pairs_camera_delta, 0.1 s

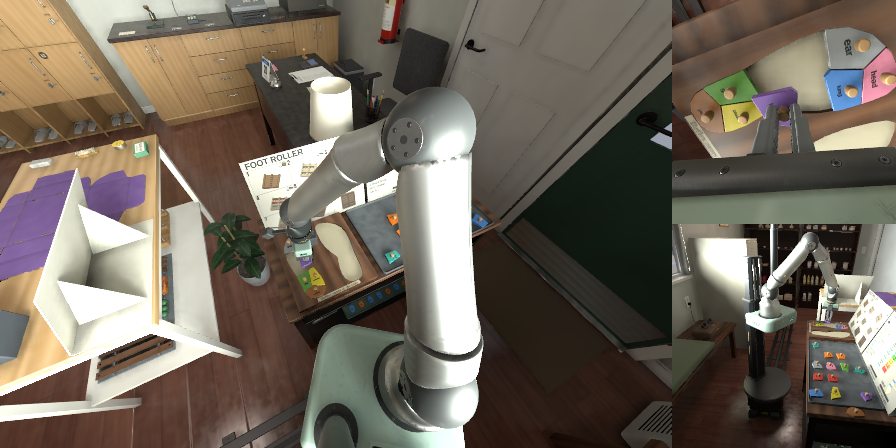R -101 101 733, 0 59 81, -20 -79 57, 11. Base. Head 10 54. Camera 734, 0 -59 -81

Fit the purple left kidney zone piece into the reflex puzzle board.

position x=+0 y=+3 z=+5 rotation rx=+0.0 ry=+0.0 rz=+0.1 grip=-11 | base forward=+0 left=+0 turn_left=+0.0
